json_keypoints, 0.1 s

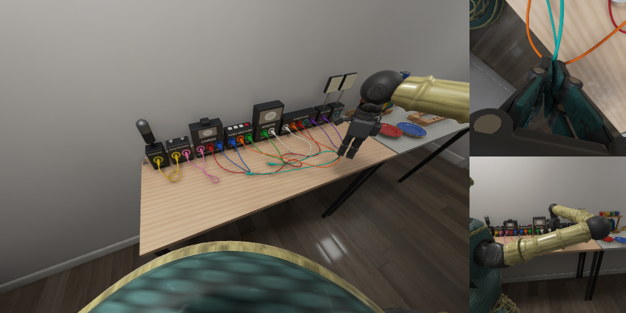R 581 -377 1008, -5 -8 -100, 86 -52 0, 4. Base. Head 5 46. Camera 130 5 1414, 70 6 -72, 8 -100 0
{"arm": {"points": [587.8, -367.4, 1127.3, 571.3, -371.0, 1007.9, 591.4, -383.2, 1007.8]}, "base": [0.0, 0.0, 0.000], "head": [0.079, 0.798]}

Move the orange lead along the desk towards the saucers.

{"arm": {"points": [588.1, -378.3, 1141.8, 570.8, -381.9, 1022.5, 592.1, -395.6, 1022.5]}}
